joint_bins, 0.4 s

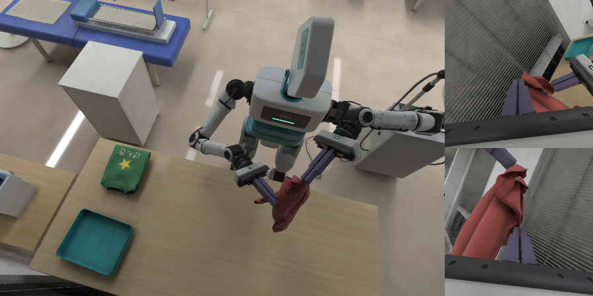R joints 47 25 -34 120 -144 35 6, 551 17 1244, 66 73 20, 68 -68 26, 3. L joints 151 48 -103 117 -97 49 23, 494 75 1378, 85 -46 -25, -51 -64 -57, 2. Torso joints 348. Base. Camera 827 -117 2100, -44 -10 -89, -27 96 2

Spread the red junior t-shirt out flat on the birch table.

148 146 121 124 160 128 118 10 121 142 132 128 145 117 98 0 128 128 128 128
